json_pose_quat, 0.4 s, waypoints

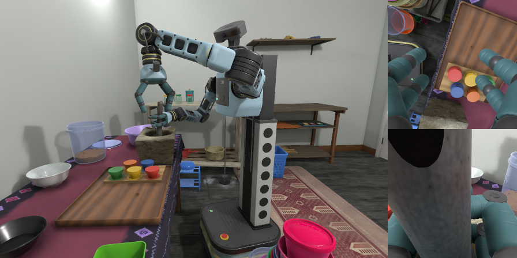R 505 -43 912, 82 57 -5, 57 -82 0, 0, tips 19 12 115, 19 -17 84, -19 -17 102, -19 -28 130. L 485 382 1032, -2 15 -99, 100 10 0, 59, tips 18 38 131, 19 -37 131, -19 -38 131, -19 38 131. Base. Camera 505 1029 1106, -21 -95 -22, -97 22 -2
{"right": {"position": [0.505, -0.043, 0.912], "rotation": [0.202, -0.693, -0.217, -0.657], "gripper": 0.000, "thumb": [0.019, 0.012, 0.115], "index": [0.019, -0.017, 0.084], "middle": [-0.019, -0.017, 0.102], "ring": [-0.019, -0.028, 0.130]}, "left": {"position": [0.485, 0.382, 1.032], "rotation": [0.058, -0.669, -0.739, -0.052], "gripper": 0.059, "thumb": [0.018, 0.038, 0.131], "index": [0.019, -0.037, 0.131], "middle": [-0.019, -0.038, 0.131], "ring": [-0.019, 0.038, 0.131]}, "base": [0.000, 0.000, 0.000]}

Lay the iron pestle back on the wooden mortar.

{"right": {"position": [0.506, -0.046, 0.913], "rotation": [0.203, -0.693, -0.217, -0.657], "thumb": [0.019, 0.025, 0.104], "index": [0.019, -0.021, 0.085], "middle": [-0.019, -0.018, 0.102], "ring": [-0.019, -0.030, 0.131]}, "left": {"position": [0.485, 0.382, 1.033]}}
